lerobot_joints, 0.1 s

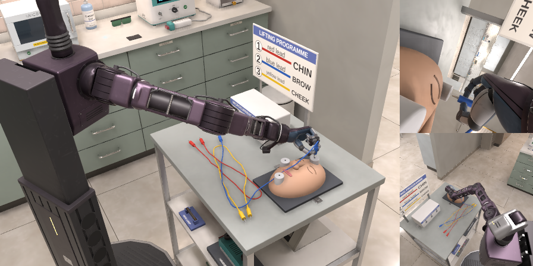R joints 55 72 -92 73 -5 -57 51, 456 -645 110, -12 -92 -38, 99 -16 6, 3, tips 16 26 90, 19 46 92, 5 38 53, -9 37 47, -18 36 42. Torso joints 732. Base. Camera -572 -1000 938, 63 52 -57, 59 -80 -8
{"j1.pos": 55.1, "j2.pos": 71.9, "j3.pos": -91.9, "j4.pos": 72.9, "j5.pos": -5.3, "j6.pos": -57.2, "j7.pos": 51.0, "grip.pos": 4, "thumb_x.pos": 16.0, "thumb_y.pos": 26.3, "thumb_z.pos": 89.9, "index_x.pos": 18.5, "index_y.pos": 46.1, "index_z.pos": 91.8, "middle_x.pos": 5.3, "middle_y.pos": 37.6, "middle_z.pos": 52.6, "ring_x.pos": -8.8, "ring_y.pos": 36.6, "ring_z.pos": 46.6, "little_x.pos": -18.4, "little_y.pos": 35.6, "little_z.pos": 42.2, "t1.pos": 732.4, "forward.pos": 0.0, "left.pos": 0.0, "turn_left.pos": 0.0}

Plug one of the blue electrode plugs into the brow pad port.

{"j1.pos": 54.7, "j2.pos": 71.4, "j3.pos": -92.0, "j4.pos": 72.1, "j5.pos": -5.6, "j6.pos": -56.9, "j7.pos": 51.5, "grip.pos": 0, "thumb_x.pos": 17.0, "thumb_y.pos": 33.1, "thumb_z.pos": 86.9, "index_x.pos": 16.9, "index_y.pos": 38.6, "index_z.pos": 87.3, "middle_x.pos": 5.4, "middle_y.pos": 37.6, "middle_z.pos": 52.6, "ring_x.pos": -9.1, "ring_y.pos": 36.0, "ring_z.pos": 46.4, "little_x.pos": -18.8, "little_y.pos": 35.6, "little_z.pos": 41.9, "t1.pos": 732.4, "forward.pos": -0.1, "left.pos": -0.1, "turn_left.pos": 0.0}
